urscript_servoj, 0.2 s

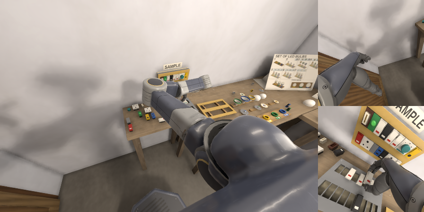R joints 5 88 100 85 -46 -79 -82, 496 -507 89, 10 10 -99, 97 -25 7, 39, tips 15 19 124, 24 73 126, 6 73 126, -10 43 56, -22 42 51. L joints 83 93 -46 114 92 -97 32, 390 321 315, 0 0 -100, -100 0 0, 96, tips 15 12 123, 21 -106 124, 4 -106 125, -13 -107 122, -28 -104 102. Torso joints 523. Base. Head -35 45. Camera 101 -47 588, 58 -40 -70, -57 -82 0
servoj([0.0919, 1.5382, 1.7469, 1.4793, -0.8100, -1.3712, -1.4350]) # right
rq_move(152) # right
set_thumb([0.015, 0.019, 0.124]) # right
set_index([0.024, 0.073, 0.126]) # right
set_middle([0.006, 0.073, 0.126]) # right
set_ring([-0.010, 0.043, 0.056]) # right
set_little([-0.022, 0.042, 0.051]) # right
servoj([1.4498, 1.6257, -0.8040, 1.9928, 1.5983, -1.6971, 0.5526]) # left
rq_move(0) # left
set_thumb([0.015, 0.012, 0.123]) # left
set_index([0.021, -0.106, 0.124]) # left
set_middle([0.004, -0.106, 0.125]) # left
set_ring([-0.013, -0.107, 0.122]) # left
set_little([-0.028, -0.104, 0.102]) # left
set_torso([0.523])
set_base([0.000, 0.000, 0.0000])
set_head([-0.6038, 0.7781])

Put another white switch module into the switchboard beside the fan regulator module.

servoj([0.1307, 1.5028, 1.7670, 1.4330, -0.7785, -1.3521, -1.4409]) # right
rq_move(190) # right
set_thumb([0.016, 0.037, 0.120]) # right
set_index([0.023, 0.065, 0.124]) # right
set_middle([0.006, 0.063, 0.122]) # right
set_ring([-0.011, 0.042, 0.056]) # right
set_little([-0.021, 0.042, 0.051]) # right
servoj([1.4507, 1.6232, -0.8071, 1.9950, 1.5953, -1.6954, 0.5522]) # left
set_torso([0.524])
set_base([0.000, 0.000, 0.0002])
